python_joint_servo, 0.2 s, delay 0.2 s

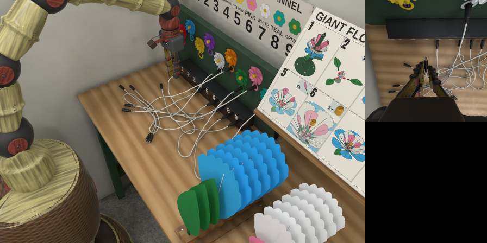R joints -13 13 29 78 0 57 7, 639 136 123, 4 0 -100, 11 -99 0, 10. Torso joints 71. Camera 179 -831 919, 32 63 -71, 88 -48 -4
arm.servo_j([-0.221, 0.233, 0.512, 1.358, -0.005, 0.997, 0.115])
arm.gripper.move(0.010)
torso.move(0.071)

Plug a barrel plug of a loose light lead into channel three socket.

arm.servo_j([-0.214, 0.372, 0.535, 1.277, -0.014, 0.906, 0.141])
arm.gripper.move(0.000)
